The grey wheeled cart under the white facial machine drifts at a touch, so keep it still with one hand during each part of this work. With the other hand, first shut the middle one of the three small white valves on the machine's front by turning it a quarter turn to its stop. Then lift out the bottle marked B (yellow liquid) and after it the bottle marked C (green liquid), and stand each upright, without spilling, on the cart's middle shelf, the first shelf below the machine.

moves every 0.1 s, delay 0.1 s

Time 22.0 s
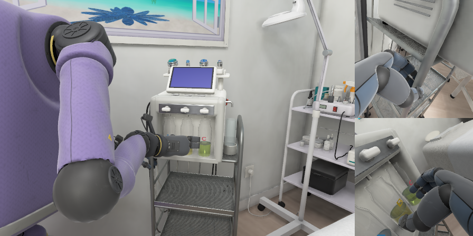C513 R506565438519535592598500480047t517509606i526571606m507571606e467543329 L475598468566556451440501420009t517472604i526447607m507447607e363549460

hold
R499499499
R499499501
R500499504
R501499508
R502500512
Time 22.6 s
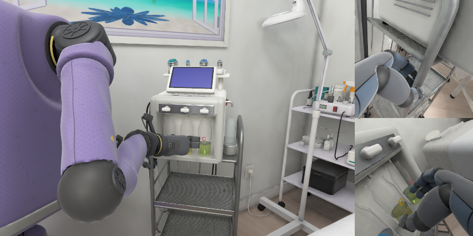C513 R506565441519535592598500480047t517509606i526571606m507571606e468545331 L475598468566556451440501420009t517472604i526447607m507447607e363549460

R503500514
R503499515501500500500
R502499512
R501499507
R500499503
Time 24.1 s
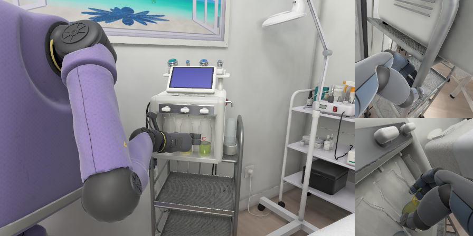C513 R508566449519534592598500479039t517513606i526568607m507568607e472551338 L475598468566556451440501420009t517472604i526447607m507447607e363549460

R499498499t501516497i500488497m500493498
R499496498m500493499
R498496494
R497497489t503516498
R495498482
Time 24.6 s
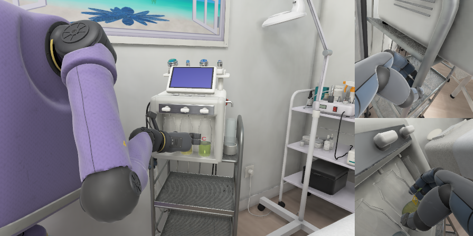C513 R508565446519534592598500479038t516513605i526567606m507567606e471549336 L475598468566556451440501420009t517472604i526447607m507447607e363549460

R493497476
R492498472
R493499472
R494506475
R496517482
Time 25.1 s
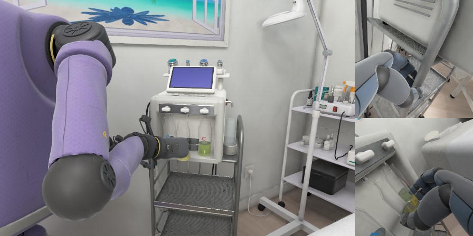C513 R505566433519534592598500480039t516513606i526567606m507567606e465541326 L475598468566556451440501420009t517472604i526447607m507447607e363549460

R498530489500501499500
R499542495
R500549498
R500551499
R501550501e500521519
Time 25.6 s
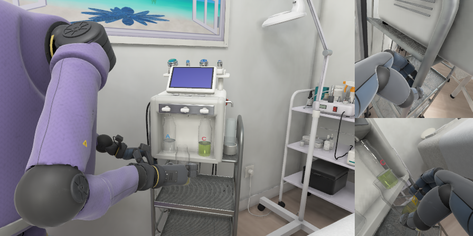C513 R505590430520534592598500479039t516513606i526567606m507567606e453547329 L475598468566556451440501420009t517472604i526447607m507447607e363549460

R502548504e507521521
R504543512e509523527
R506535525e509526534
R509527536e508527540
R510517543e507525542
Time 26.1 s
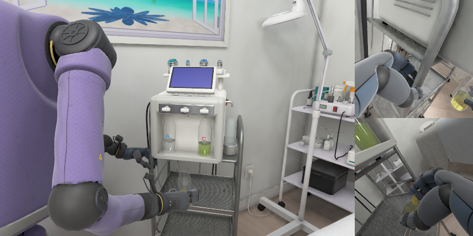C513 R507611438520534592598500479039t516513606i526567606m507567606e457557341 L475598468566556451440501420009t517472604i526447607m507447607e363549460

R510510547e510521543
R510505548e511518543
R511504546e509515544
R509507540e507511542
R506513531e507508537
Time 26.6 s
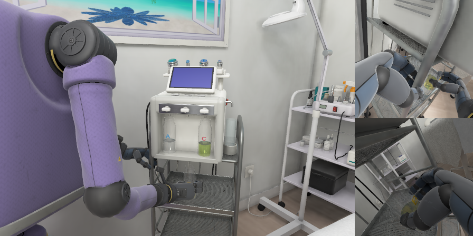C513 R513617464520534592598500479039t516513606i526567606m507567606e462568364 L475598468566556451440501420009t517472604i526447607m507447607e363549460

R504518522e508505533
R502518512
R500513504
R499509500
R499505499
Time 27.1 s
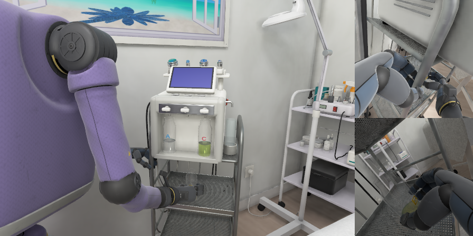C513 R515627473520534592598500479039t516513606i526567606m507567606e466570380 L475598468566556451440501420009t517472604i526447607m507447607e363549460

R500502499t504516497
hold
hold
R499500500t501512498i500492498m500496499
Rt500504500i500497500m500499500
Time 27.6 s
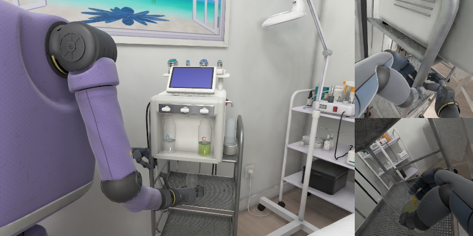C513 R515627473520534592598500479039t518512606i526567606m507567606e466570381 L475598468566556451440501420009t517472604i526447607m507447607e363549460

Rt500499500i500501500m500501500
Rt500497500i500503500m500503500
Rt500496500i500504500m500504500
hold
hold
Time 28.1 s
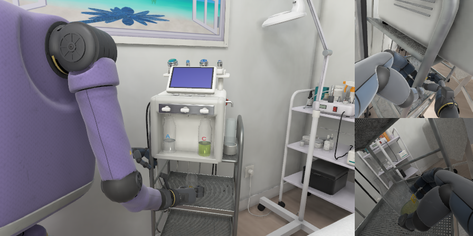C513 R515628473520534592598500479047t518508606i526571607m507571607e466570381 L475598468566556451440501420009t517472604i526447607m507447607e363549460

Rt499500500
R499498498t499499500i500502500m500502500
R498496491
R496493483t499500500i500501500m500501500
R494490473
R492488465
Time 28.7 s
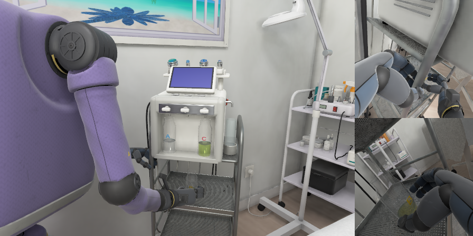C513 R514626468520534592598500479050t517507606i526573607m507573607e464569373 L475598468566556451440501420009t517472604i526447607m507447607e363549460

R492484459
R492480456e497486455
R493478454
R494476454501501500500
R495472461502504499500
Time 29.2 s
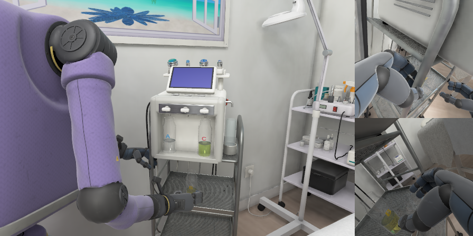C513 R511617444520535592598500478050t517507606i526573607m507573607e462561348 L475598468566556451440501420009t517472604i526447607m507447607e363549460

R496467471503507498500
R498462483504512498500e482492485
R499458493505516497500e488497494
R500456497505517497500e495500500
R500456497505518497500e503501502
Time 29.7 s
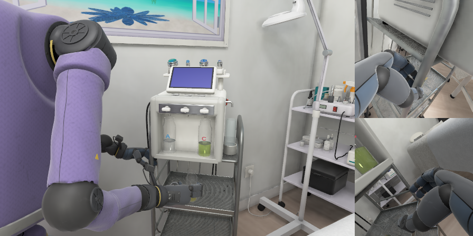C513 R510600433537529588592499462050t517507606i526573607m507573607e455556340 L475598468566556451440501420009t517472604i526447607m507447607e363549460

R499456497506518497500e502505506
R501456499506516497500e502507510
R504456506504513498500e507510515
R508458513503509498500e508512520
R509466515e507511519
